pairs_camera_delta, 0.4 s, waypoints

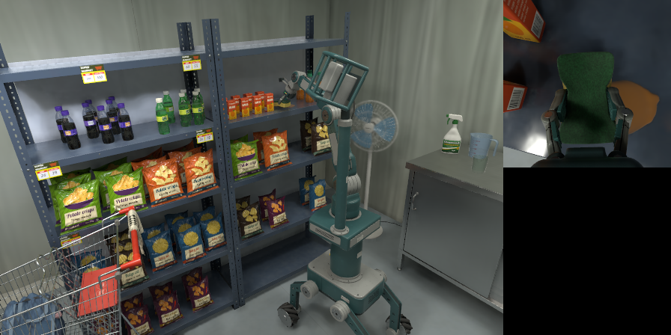R 189 -407 2038, -42 55 72, 69 -32 65, 42. Base. Camera 1782, -6 -92 -39

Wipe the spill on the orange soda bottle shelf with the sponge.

position x=+29 y=+4 z=+22 grip=-2 | base forward=+0 left=+0 turn_left=+0.0
